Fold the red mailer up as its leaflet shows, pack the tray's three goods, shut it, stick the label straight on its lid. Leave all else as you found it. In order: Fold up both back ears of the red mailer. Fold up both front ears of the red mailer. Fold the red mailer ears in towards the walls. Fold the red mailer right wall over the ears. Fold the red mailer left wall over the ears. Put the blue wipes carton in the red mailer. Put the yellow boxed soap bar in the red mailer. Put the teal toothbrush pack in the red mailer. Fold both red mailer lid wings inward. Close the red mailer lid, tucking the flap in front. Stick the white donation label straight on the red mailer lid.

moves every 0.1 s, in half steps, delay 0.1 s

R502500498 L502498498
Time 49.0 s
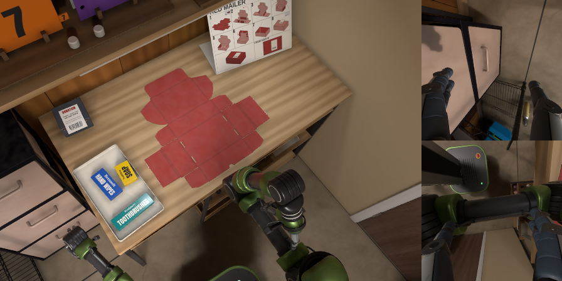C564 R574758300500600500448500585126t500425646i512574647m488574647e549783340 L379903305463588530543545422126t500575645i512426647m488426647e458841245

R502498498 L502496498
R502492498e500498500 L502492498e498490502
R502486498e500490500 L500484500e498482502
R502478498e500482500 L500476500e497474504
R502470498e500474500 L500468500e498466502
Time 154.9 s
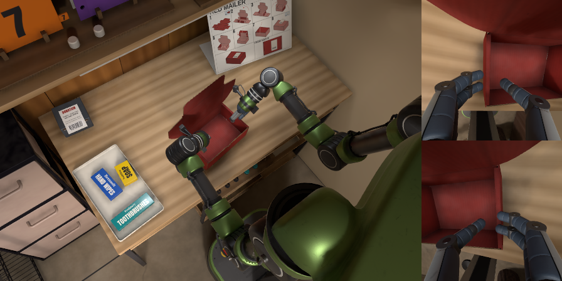C564 R549792416477597500569516571017t500480646i512516644m488512641e624741359 L509788379501597525575482564028t500523645i512477647m488478647e543743282

R498536493i500503503m500512508
Ri500504504m500514509
Ri500506504m500517509
R496534491i500507505m500519510
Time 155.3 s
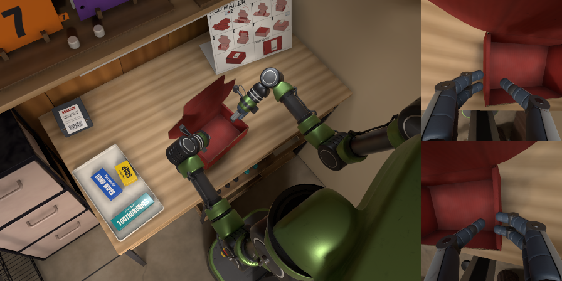C564 R549792416477597500569516571015t500480646i512515644m488510642e623741359 L509788378501597525575482564028t500523645i512477647m488478647e543743282

Ri500508505m500521510
Ri500508505m500523510
Ri500509505m500525510
R499524494t500491500i500519504m500536508 L491490494498500500500t500508500i500492499m500492500
R502500499t500484500i500528503m500546506 L480468479498500501500t500517500i500484499m500483500
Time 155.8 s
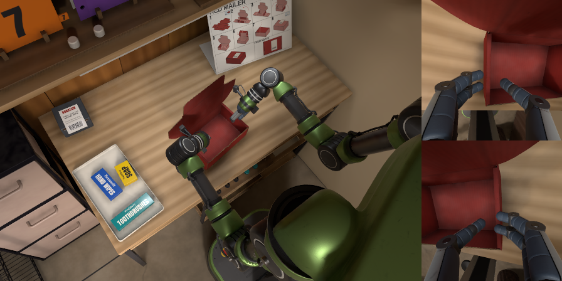C564 R549792416477597500569516571017t500480646i512517645m488512643e623741359 L509788378501597525575482564028t500523645i512477647m488478647e543743282

R502476499t500486500i500531502m500549504 L462464454495502503500t500521500i500479500m500479500
R501454496i500511499m500550502 L443478429493504504500t500516500i500484500
R512446501505502505500i500497498m500539497 L423504420490504506500t500509500
R540440512514502512500i500491499m500493499 L407520426490504508500
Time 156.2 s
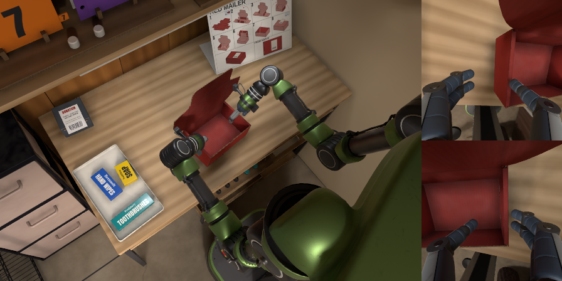C564 R548788416478597499569517571067t500466646i512542648m488557648e624741358 L501784370500598522576485564068t500543646i512458647m488458647e543743280

R572450526523504516500i500493499m500476500 L393532449490504508500
R596464538530506520500m500474500 L384538476492504506500
R607476544534508521500m500484499 L379542500492504506500
R612482549536508521500 L378542512492504506500
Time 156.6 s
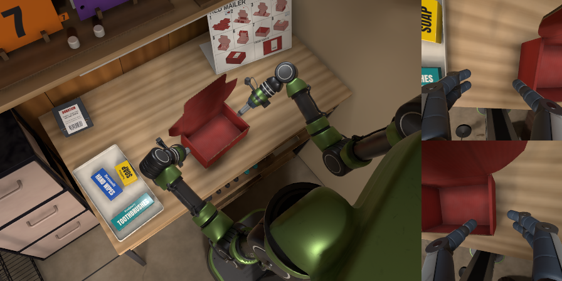C564 R560779421469594513569514571054t500465646i512534647m488539647e632743350 L483790362497598517578491562073t500546646i512456647m488456647e534742286

R612482549538508521500 L377542516492504506500
R612482549538508521500 L377542516493502504500
R612482548538508521500 L377542514493502504500
R612482548537508519500 L377542514494502507500
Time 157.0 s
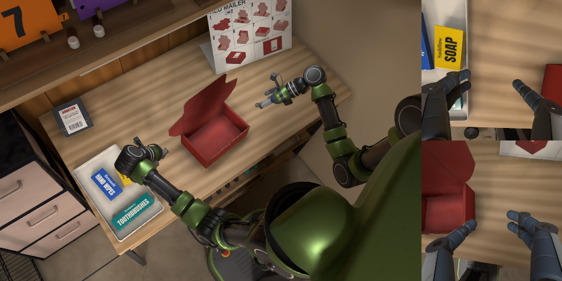C564 R581775431456582536571507570052t500465646i512534647m488535647e637743340 L459798365495599512579496561073t500546646i512456647m488456647e517735297

R612484548537508519500 L401534511
R612484548536508521500 L441520506497502503500
R593488539531508518500
R558492522520506511500
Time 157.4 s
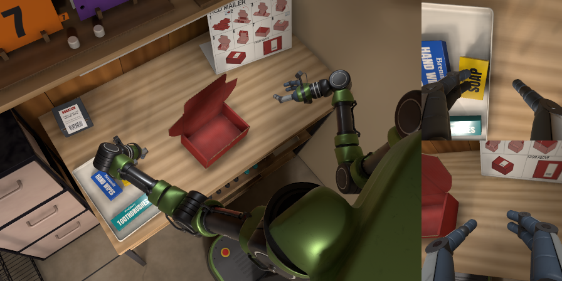C564 R598773439450569552573502568052t500465646i512534647m488535647e636743336 L446803367493599510580499560073t500546646i512456647m488456647e505728303

hold
R506498501
hold
R500500500
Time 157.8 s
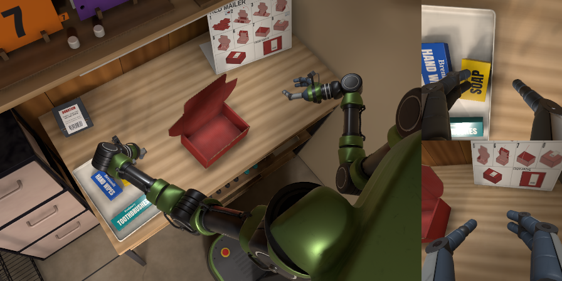C564 R603772441449564557575500567052t500465646i512534647m488535647e636743335 L446803367493599510580500560073t500546646i512456647m488456647e506728303

hold
hold
hold
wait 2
B503503505
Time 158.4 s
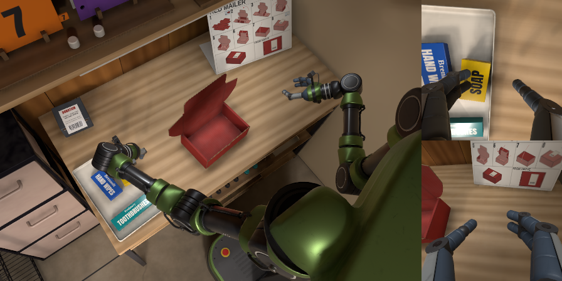C564 R603772441449564557575500566052t500465646i512534647m488535647e636743335 L446803367493599510580500560073t500546646i512456647m488456647e506728303

B511512519
B519523536
B524528545
B522526540
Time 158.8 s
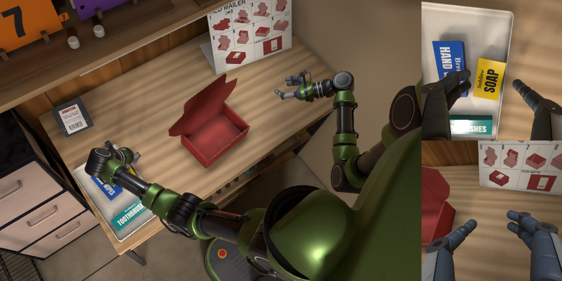C564 R585772442444564553570501572052t500465646i512534647m488535647e622743338 L434802356491599509576500566073t500546646i512456647m488456647e494728295

B514516524
hold
hold
hold
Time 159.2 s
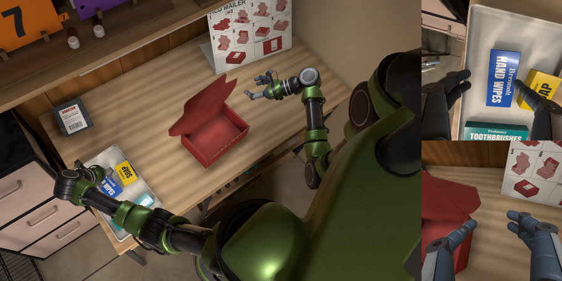C564 R566772440442564550566500576052t500465646i512534647m488535647e614743339 L421803346492599509571499570073t500546646i512456647m488456647e490729290

hold
hold
hold
hold
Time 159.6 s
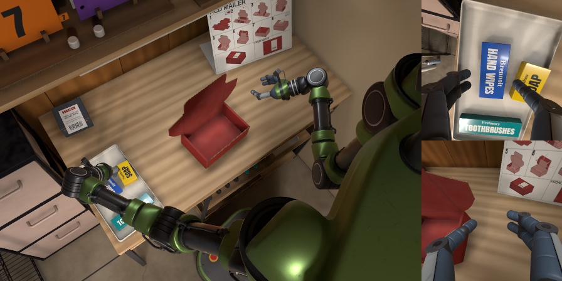C564 R568772441442564550565500576052t500465646i512534647m488535647e615743340 L423802346491599509571500570073t500546646i512456647m488456647e489728291

hold
hold
hold
hold
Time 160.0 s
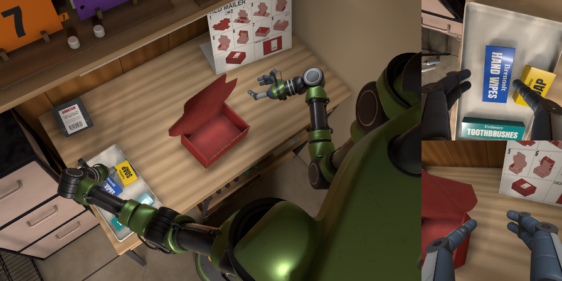C564 R567772440442564550565500576052t500465646i512534647m488535647e614743339 L422803346492599509571499570073t500546646i512456647m488456647e489729291

hold
hold
hold
hold
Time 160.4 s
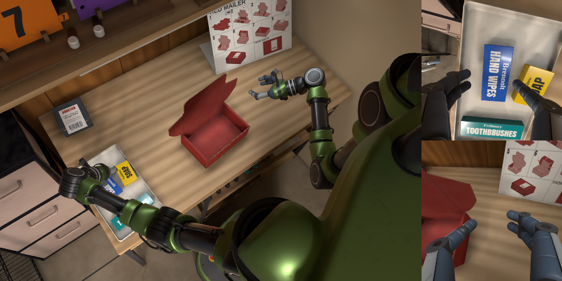C564 R567772440442564550565500576052t500465646i512534647m488535647e614743340 L422803346492599509571500570073t500546646i512456647m488456647e489728291

hold
hold
L504518501498500499500
L504540506496498499500
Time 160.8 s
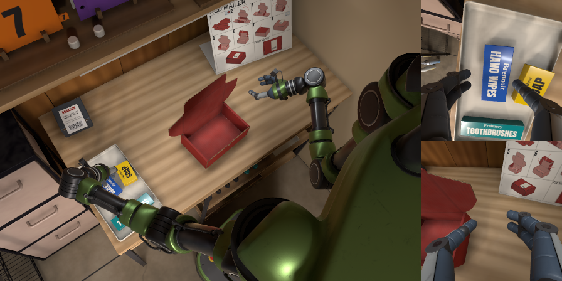C564 R568772440442564550565500576052t500465646i512534647m488535647e614743339 L422803346492599509571500570073t500546646i512456647m488456647e489728291

L504552506
L503550503
L503532499
L503516499
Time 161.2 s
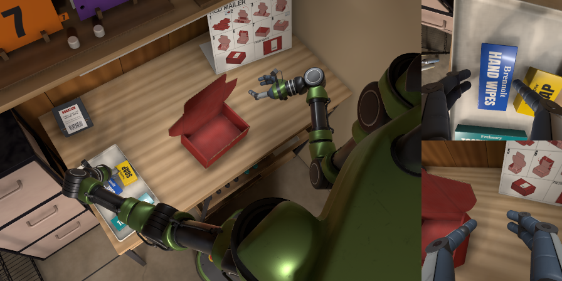C564 R567772440442564550565500576052t500465646i512534647m488535647e614743339 L422811347492599507571500571073t500546646i512456647m488456646e486726293

hold
Lm500499501
hold
hold
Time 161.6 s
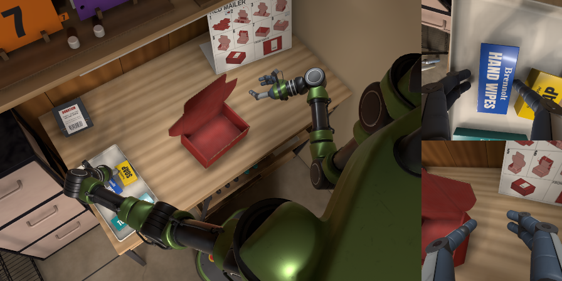C564 R568772440442564550565500576052t500465646i512534647m488535647e614743340 L422811347492599507571501571073t500545645i512456647m488456646e486725294

Lt500495500i500505500m500505501
hold
Li500505500
Lt500495500i500505500
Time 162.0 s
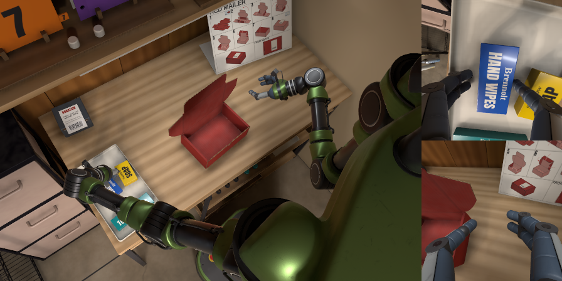C564 R568772440442564550565500576052t500465646i512534647m488535647e614743340 L422811347492599507571501571069t500544645i512460647m488456646e486725294

Lt500495500i500505500
Lt500495500i500505500m500501501
Lt500495500i500505500
Lt500495500i500505500
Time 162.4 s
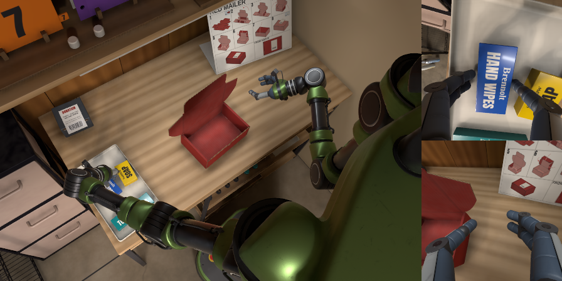C564 R568772440442564550565500576052t500465646i512534647m488535647e614743340 L422811347492599507571501571063t500541645i512466647m488455646e486725294

Lt500495500i500505500
Lt500495500i500505500m500501501
Lt500498500i500501500m500503501
Lt500494499i500503499m500506500
Lt500491499i500506499m500508501
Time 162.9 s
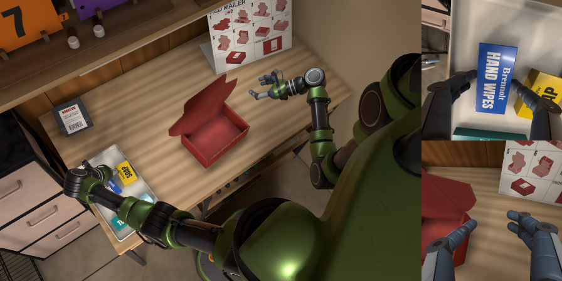C564 R568772440442564550565500576052t500465646i512534647m488535647e614743340 L422811347492599507571501571061t500539645i512468647m488456646e486725294

Lt500490499
Li500508499m500509501
Li500509498
L505498498t500492499i500510498m500509500
L505474498
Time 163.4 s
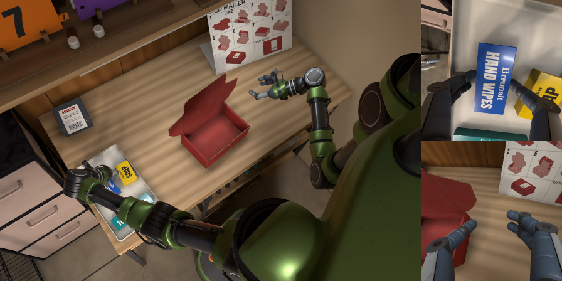C564 R568772440442564550565500576052t500465646i512534647m488535647e614743340 L422811347492599506571501571058t500537645i512467647m488458646e486725293

L503448497
L501426498
L503434497
L503456497
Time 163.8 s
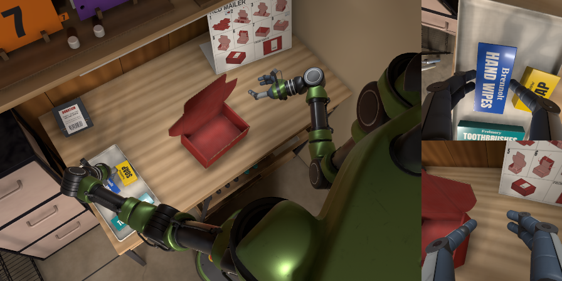C564 R567772440442564550565500576052t500465646i512534647m488535647e614743339 L422803347492599507571500571054t500537645i512467647m488465646e489728291

hold
hold
hold
hold
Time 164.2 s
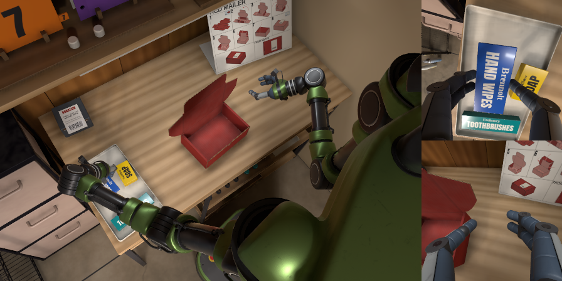C564 R567772440442564550565500576052t500465646i512534647m488535647e614743339 L422799347492599507571500571054t500537645i512467647m488465646e490729291

L546488503503500503500
L590476505507502505500
L626466506508502507500
L633462504510502508500
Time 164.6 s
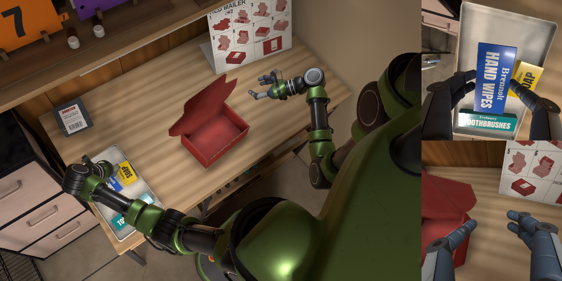C564 R567772440442564550565500576052t500465646i512534647m488535647e614743339 L430797348491599510571500570054t500537645i512467647m488465646e502735287

L633464504510502508500
L631464505510502508500
L630464507508502507500
L629466509508502507500
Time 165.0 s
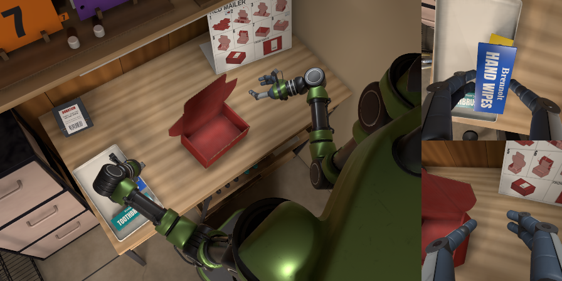C564 R568772440442564550565500576052t500465646i512534647m488535647e614743340 L453791349485598515572500570054t500537645i512467647m488465646e522742278

L630468513508502507500
L629472522507502505500
L625476537
L618484554
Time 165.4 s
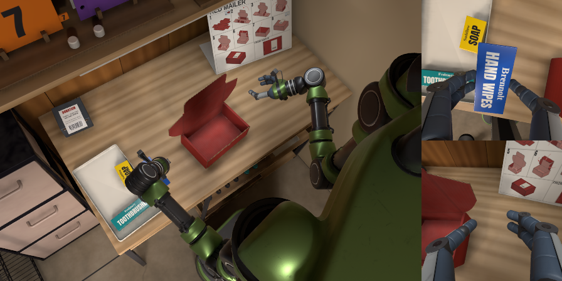C564 R568772440442564550565500576052t500465646i512534647m488535647e614743340 L475786352481596519572501569054t500537645i512467647m488465646e535743268

L609490572499500497500
L601496584498500495500
L595500592496500494500
L592504595496500494500
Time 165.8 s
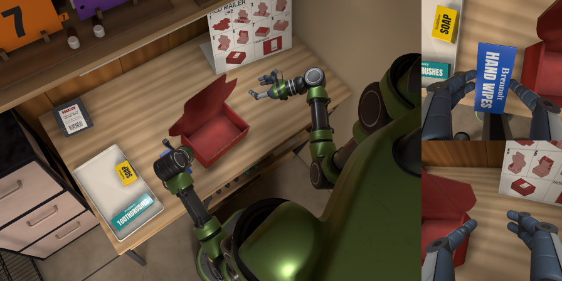C564 R567772440442564550565500576052t500465646i512534647m488535647e614743340 L496785366483597517572501569054t500537645i512467647m488465646e534743270

L591504597494500493500
L591504597495498492500
L591502597495498492500
L591502597495500492500
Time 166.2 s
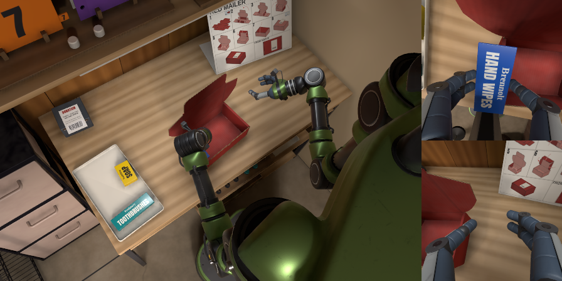C564 R567772440442564550565500576052t500465646i512534647m488535647e614743340 L509786381486598513572501569054t500537645i512467647m488465646e531742282

L591502597495500492500
L591502597494500493500
L591504597496500494500
L587502591496500494500
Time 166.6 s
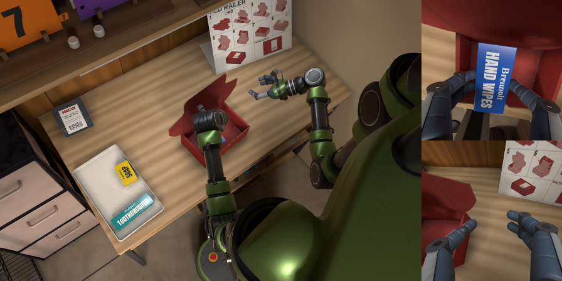C564 R568772440442564550565500576052t500465646i512534647m488535647e614743340 L527787401490599509572501570054t500537645i512467647m488465646e531738298

L560500562
L531498531
L508498507501500498500
hold
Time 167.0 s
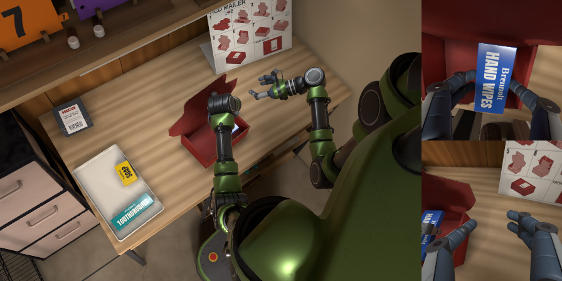C564 R568772441442564550565500576052t500465646i512534647m488535647e614743339 L535787409492599507572501570054t500537645i512467647m488465646e532735306

hold
hold
hold
hold
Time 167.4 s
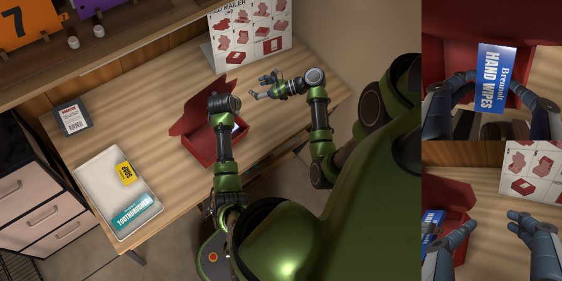C564 R568772440442564550565500576052t500465646i512534647m488535647e614743340 L535787409492599508572500570054t500537645i512467647m488465646e532735306

L498498495
hold
hold
hold
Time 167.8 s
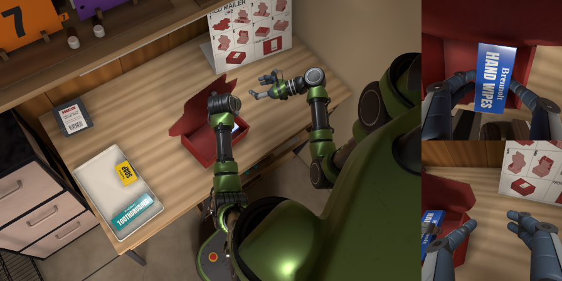C564 R568772440442564550565500576052t500465646i512534647m488535647e614743340 L534787409492599508572500570054t500537645i512467647m488465646e532735306

hold
L501528498
L501558498
L501580498
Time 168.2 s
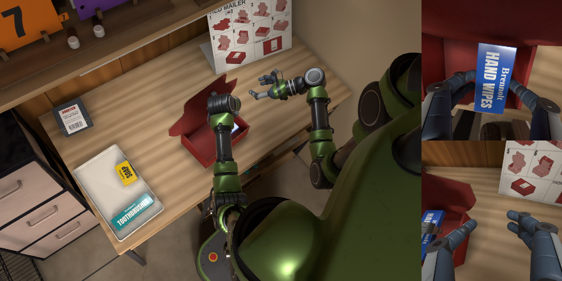C564 R568772440442564550565500576052t500465646i512534647m488535647e614743340 L534789409492599508572500570054t500537645i512467647m488465646e532735306

L501584498
L499580497
L499572497
L499556497502498501500
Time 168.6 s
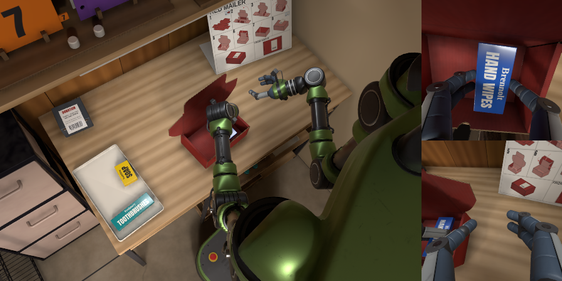C564 R568772440442564550565500576052t500465646i512534647m488535647e614743340 L534804409492599507572501570054t500537645i512467647m488465646e532735307

L501540498
L501522496
hold
hold
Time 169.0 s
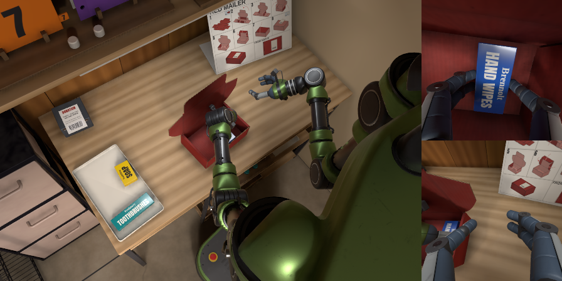C564 R568772440442564550565500576052t500465646i512534647m488535647e614743340 L534811409492599508571500570054t500537645i512467647m488465646e532734308

hold
hold
L499494497t500494499i500508498
L499484497t500498500i500503500
L497450497t500501500i500499500m500499500
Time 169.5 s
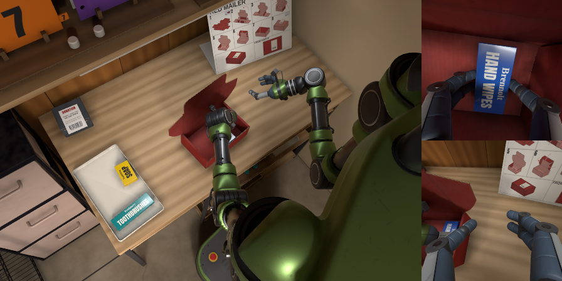C564 R568772440442564550565500576052t500465646i512534647m488535647e614743340 L534810409492599508571500570054t500537645i512467647m488465646e532735308

L494414493t500502500i500498500m500498500
L490388488t500503500i500497500m500496500
L483386476t500504500i500496500m500495500
L464410450503502503500t500504500i500493500m500495500
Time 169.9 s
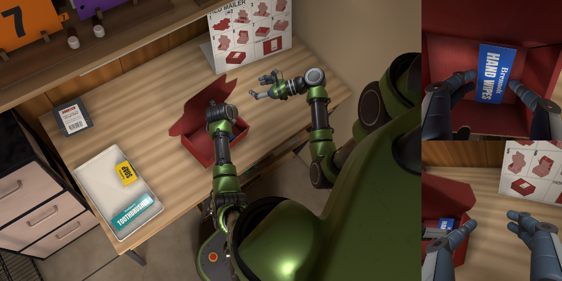C564 R568772440442564550565500576052t500465646i512534647m488535647e614743340 L533796408492599508571500570059t500539645i512464647m488462646e532736304

L445440421506504507500
L428470397510506508500m500498501
L423486389509506510500
L420494386511506511500
